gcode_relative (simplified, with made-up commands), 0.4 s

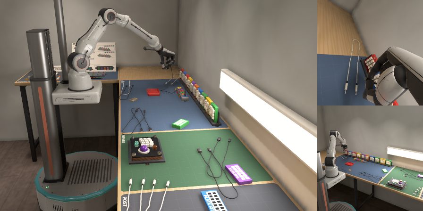R 706 390 132, 19 -2 -98, 70 70 12, 0, tips 25 52 155, 26 77 157, 9 64 88, -14 61 79, -31 60 72. Base. Camera 351 -1863 659, 12 93 -35, 99 -12 1

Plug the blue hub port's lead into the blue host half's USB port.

G91 G1 X-32.2 Y-2.2 Z-24.8 A-1.2 B15.0 C-6.1 S0.3
M100 (thumb) 0.0 0.0 -0.2
M100 (index) 0.7 -0.8 -0.6
